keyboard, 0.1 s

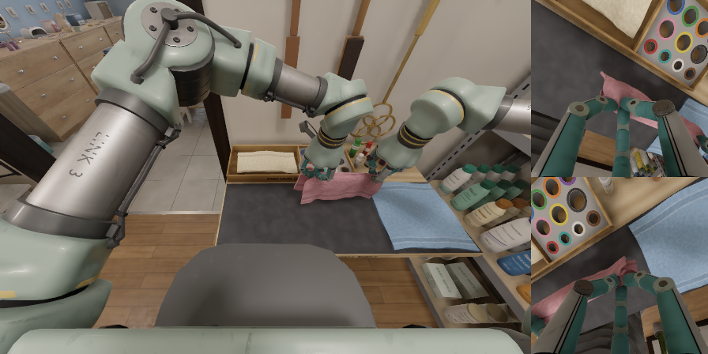R 327 394 355, 0 98 18, 50 16 -85, 5, tips 0 -7 147, 10 7 142, -9 8 147. L 145 392 355, 0 98 19, 50 -16 85, 2, tips 0 10 143, 7 -6 142, -7 3 140. Base. Head 0 49. Camera 541, 0 75 66, 100 0 0

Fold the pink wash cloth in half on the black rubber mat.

R> a1 w5 i1 z23 L> a1 w5 i1 z16
